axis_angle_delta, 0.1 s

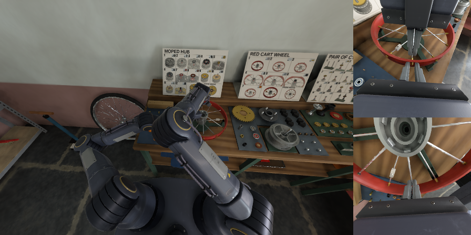R 480 -14 81, -15 24 -96, -86 -51 0, 2. L 452 30 79, 39 -64 -66, -86 -51 0, 13. Base. Head 5 52. Camera 48 8 679, 61 5 -79, 9 -100 0

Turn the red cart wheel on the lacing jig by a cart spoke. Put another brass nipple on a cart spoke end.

right position: 0.0 0.1 0.0; rotation: 0.95 0.24 -0.19 0.1; gripper: 0.0
left position: 0.5 0.2 -1.0; rotation: -0.71 0.30 -0.64 0.1
base: 0.0 0.0 0.0
